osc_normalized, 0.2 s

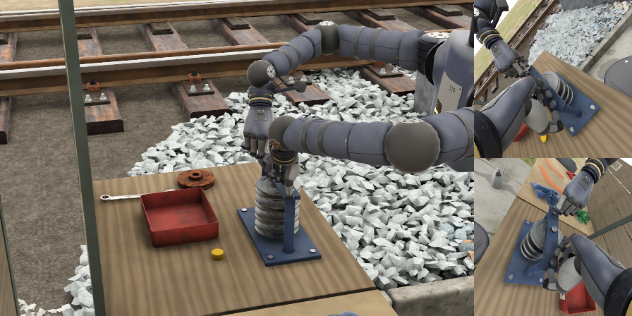R 533 -105 166, 0 0 -100, 12 99 0, 19, tips 17 23 106, 17 71 108, 6 44 74, -10 41 65, -21 39 59. L 499 80 167, 0 1 -100, 11 99 1, 19, tips 17 -23 106, 17 -71 108, 6 -43 74, -10 -40 66, -21 -39 60. Base. Camera 715 1505 929, -6 -90 -42, -100 7 -1

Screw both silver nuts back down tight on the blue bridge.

[-0.003, 0.002, 0.004, -0.004, 0.008, 0.451, 0.59, 0.000, 0.000, 0.000, 0.000, 0.000, 0.000, 0.000, 0.000, 0.000, 0.000, -0.004, 0.007, 0.000, 0.000, 0.000, 0.004, 0.006, 0.000, -0.005, -0.003, 0.450, 0.60, 0.000, 0.000, 0.000, 0.000, 0.000, 0.000, 0.000, 0.000, 0.000, 0.000, 0.000, 0.000, 0.000, 0.000, 0.000, 0.000, 0.000, 0.000]
